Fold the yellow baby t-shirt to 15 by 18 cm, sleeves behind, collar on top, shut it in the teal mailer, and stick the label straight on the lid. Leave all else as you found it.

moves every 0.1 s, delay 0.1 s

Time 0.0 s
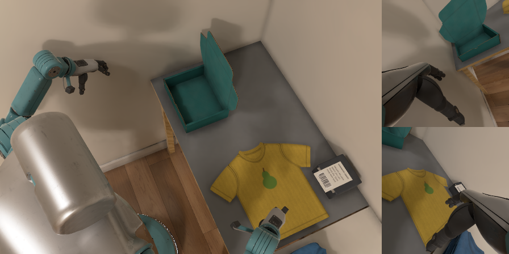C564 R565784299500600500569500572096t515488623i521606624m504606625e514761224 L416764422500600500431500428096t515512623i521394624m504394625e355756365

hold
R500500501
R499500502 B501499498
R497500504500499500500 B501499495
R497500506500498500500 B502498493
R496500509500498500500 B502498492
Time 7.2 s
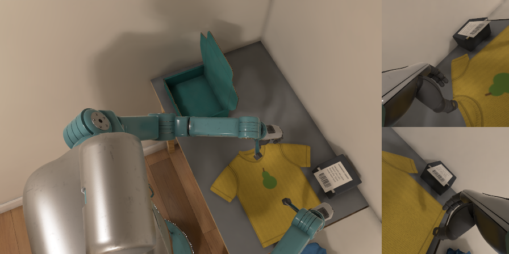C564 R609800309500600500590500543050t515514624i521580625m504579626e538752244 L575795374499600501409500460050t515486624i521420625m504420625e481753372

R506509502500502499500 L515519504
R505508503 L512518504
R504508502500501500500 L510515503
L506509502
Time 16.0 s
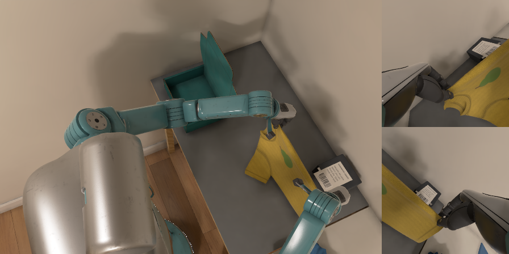C564 R608763313500600500592500540000t515536626i522550626m503548626e547741245 L579763379500600500409500460000t515463625i521448626m505449626e489742378

R501476504 L501477504
R501477504 L501477504
R501478504 L501478503
R501479503e508484502 L501478503
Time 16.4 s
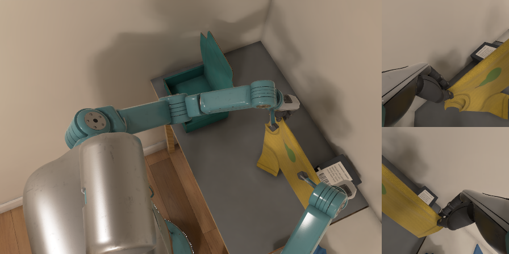C564 R608753314500600500592500540000t515536626i522550626m503548626e550736248 L579753381500600500409500460000t515463625i521448626m505449626e491737380

R502480503e510482499 L502480503
R502481503e508484500 L502482503
R502484503 L502484503
R502484503 L502484503
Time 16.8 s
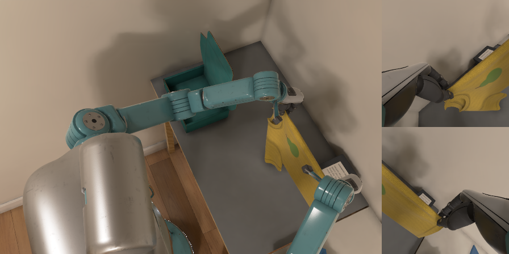C564 R609744315500600500592500540000t515536626i522550626m503548626e553729249 L580745382500600500409500460000t515463625i521448626m505449626e494732380

R501486503 L502486503
R501489502 L501489502
R501493501 L500493501
hold
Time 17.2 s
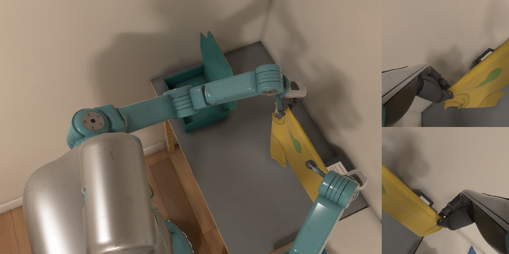C564 R609739317500600500592500540000t515536626i522550626m503548626e555725251 L580739383500600500409500459000t515463625i521448626m505449626e496728381

L500500500
hold
hold
hold
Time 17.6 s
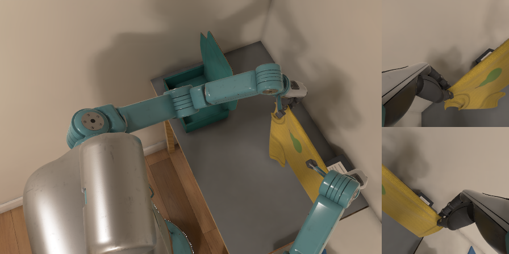C564 R609739317500600500592500540000t515536626i522550626m503548626e555725251 L580739383500600500409500460000t515463625i521448626m505449626e496728381

hold
hold
hold
hold
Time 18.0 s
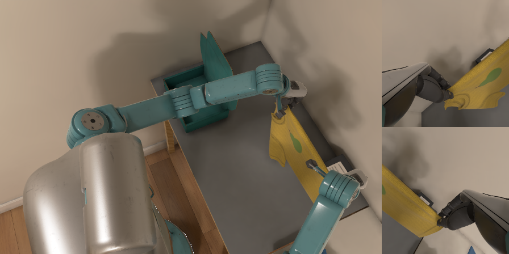C564 R609739317500600500592500540000t515536626i522550626m503548626e555725251 L580739383500600500409500460000t515463625i521448626m505449626e496728381

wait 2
R499505499500500499500 L499504500500500499500
R497509499501500498500 L497509499500500498500
R496512498501500498500 L496512498501500498500
R495512498501500497500 L496511498501500497500
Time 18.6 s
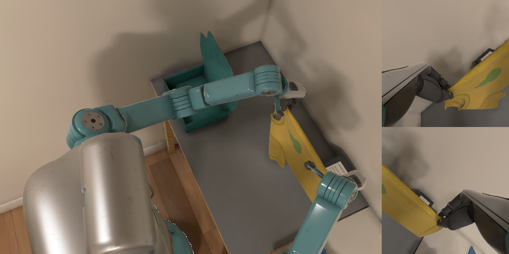C564 R609741316501600500592499540000t515536626i522550626m503548626e554727250 L580741383501600500409501460000t515463625i521448626m505449626e495730381

R494512497501500497500 L494512498501500497500
R492511497502500497500 L492512497501500497500
R490511496 L490512496502500498500
R488512495501500498500 L488511495502500498500
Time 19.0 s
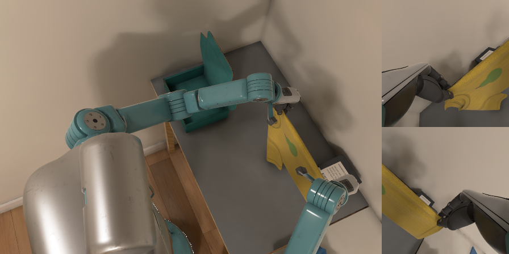C564 R606746315506600503592494540000t515536626i522550626m503548626e552733246 L577746382506600502409506460000t515463625i521448626m505449626e491736382

R486512493501500497500 L486511494501500497500
R484512493501500497500 L484512493501500497500
R484512493501500497500 L484512492501500497500
R484513492501500497500 L484513493501500497500
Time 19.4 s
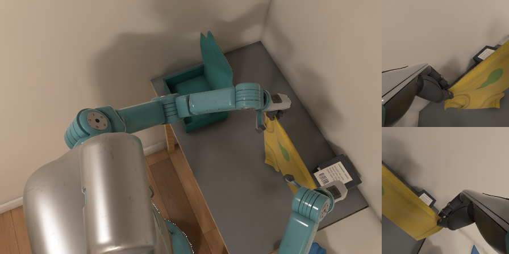C564 R601751313510599504591489540000t515536626i522550626m503548626e549740241 L572751379510599504409511460000t515463625i521448626m505449626e484743382

R484514492502500497500 L484514493501500497500e479514504
R484514493502500497500 L483515493502500497500
R483515493501500497500 L483515493502500497500
R483516493501500497500 L483516493501500497500
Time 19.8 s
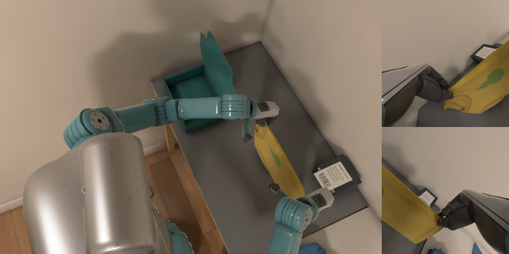C564 R594756310515599507590484539000t515536626i522550626m503548626e545747235 L565757376515599506410516460000t515463625i521448626m505449626e475750384

R483517493501500497500 L484516492501500497500
R483517492501500496500 L484517492502500497500
R483517492502500496500 L483517492502500497500
R483518493502500497500 L483518493502500496500
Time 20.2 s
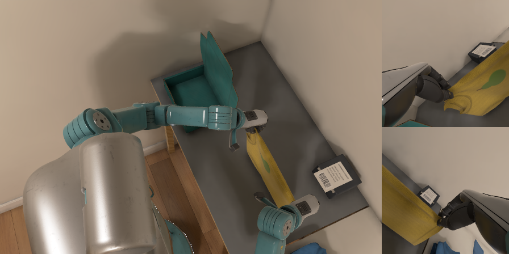C564 R587764307520598509589478539000t515536626i522550626m503548626e539753228 L558764373520598509411521461000t515463625i521448626m505449626e466756383

R484518493501500497500 L483518493501500496500
R483518493501500497500e487508483 L483518493501500497500
R483518492501500497500 L483518493502500497500
R484518492502500496500 L484519492502500497500
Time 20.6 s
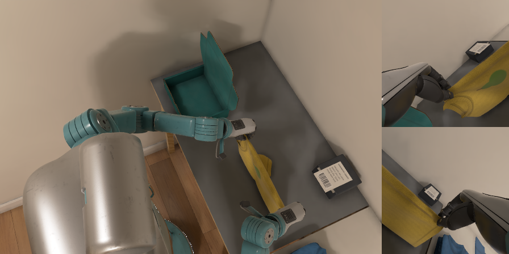C564 R580771304525596511588473538000t515536626i522550626m503548626e533758221 L551771370525596511412527461000t515463625i521448626m505449626e455760382

R484519493502500496500 L484519492501500497500
R484519493501500497500 L484518493501500496500
R484519493501500497500 L484519494502500496500
R484519493501500497500 L484519493502500497500
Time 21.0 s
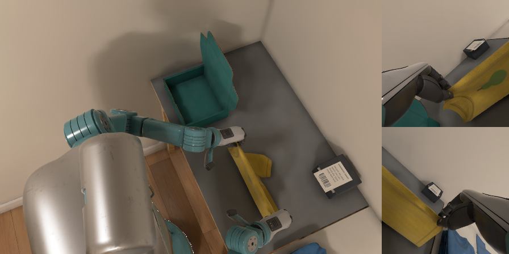C564 R573779301530595513587467538000t515536626i522550626m503547626e525761215 L544779367530595513413533462000t515463625i521448626m506449626e444763380

R485519493501500497500 L485519493502500497500
R486518494502500497500 L485518494501500497500e478501496
R486518494502500497500 L486518494501500497500e480500497
R486518494501500497500 L487518494501500497500
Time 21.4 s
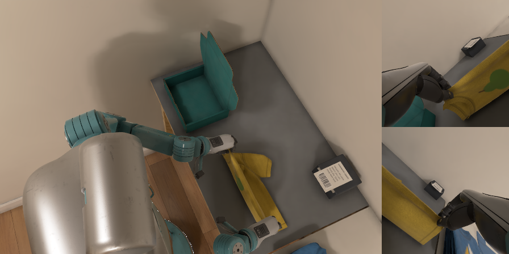C564 R567787298534593515585462537000t515536626i522550626m503547626e518764209 L537787364534593515415538463000t515463625i521447626m506449626e434765378

R487518494501500497500 L487518494501500498500
R488518495501500497500 L487517495501500498500
R488517495501500498500e490501492 L488517495501500497500
R488516495501500498500 L489517495502500497500
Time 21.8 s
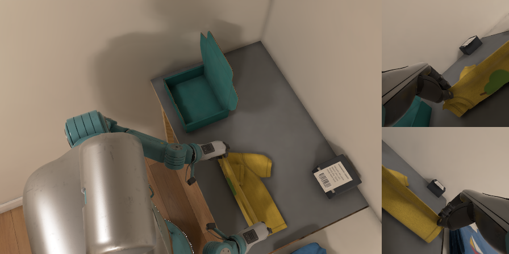C564 R561795295539591517583458536000t515536626i522550626m503547626e511765205 L532794362538591516417541464000t515463625i521447626m506449626e426765375

R489515495501500498500 L489515495
R490514495501500498500 L489514495501500498500
R490512495501500497500 L490513496501500497500
R490512495501500497500 L490512496501500497500
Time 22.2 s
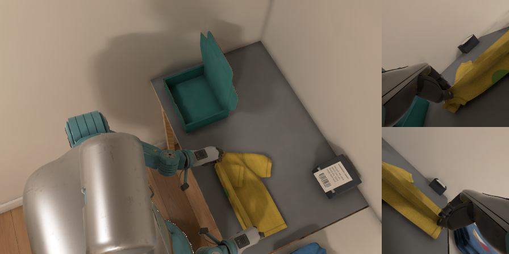C564 R556801293541589518582455536000t516536625i522550626m503547626e507766203 L527801360541589518418545464000t515463625i521447626m506449626e419765371

R490511495501500498500 L490511496501500498500
R491510496501500498500 L491509496501500498500
R492509496 L492508496
R493507497501500498500 L493508497501500498500
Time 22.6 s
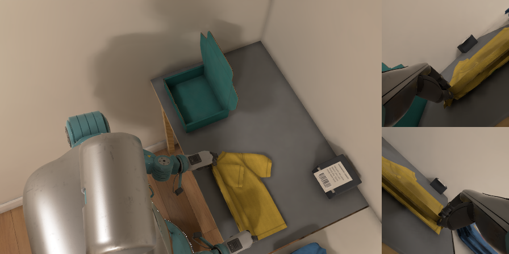C564 R552806291544587520580451535000t516536625i522550626m503547626e502766201 L523805358545587519420549465000t515463625i521447626m506449626e414765368

R496504499 L496505498
hold
R500500500
hold
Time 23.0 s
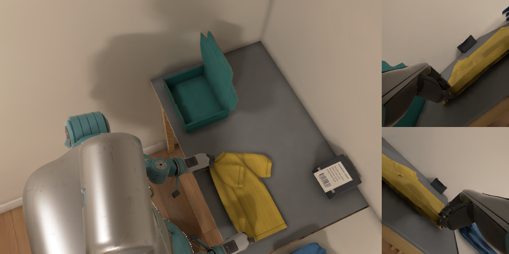C564 R550807291546586520579450535000t516536625i522550626m503547626e500766200 L521808357546586520421550466000t515463625i521447626m506449626e412765366

L500499500
R498500499 L498500500
R497501498 L496500499
R495501498 L495500498e498498502
R494501497 L494501497
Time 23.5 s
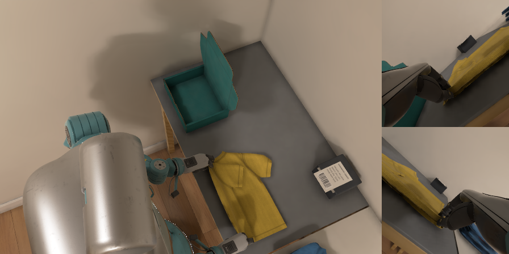C564 R549808290546586520579450535000t516536625i522550626m503547626e500766200 L520807357546586520421550466000t515463625i521447626m506449626e412765366

R493501497 L493501497
R493501497 L493501497
R493501497 L493501497
R493501497 L494501497
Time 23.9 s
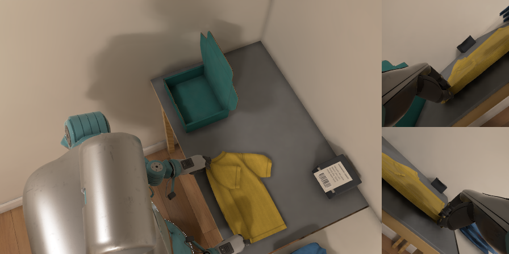C564 R547808289546586520579450535000t516536625i522550626m503547626e498766198 L517808356546586520421550466000t515463625i521447626m506449626e410764366

R494501497e500499498 L494501498
R496500498 L495500498
hold
R499500500
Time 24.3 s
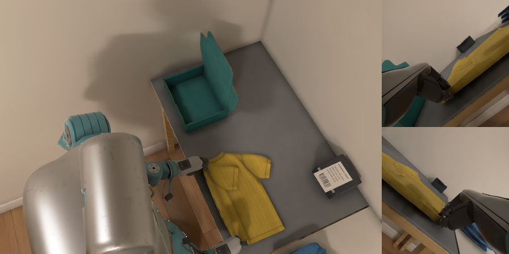C564 R544808288546586521579450535000t516536625i522550626m503547626e498765197 L515808355546586520421550466000t515463625i521447626m506449626e408763365

L500501500
hold
hold
Rt504536483m502489493 Lt504466484i498522489m500513493
Rt502524490i498489495m501498497 Lt502477490i499511495m499504496
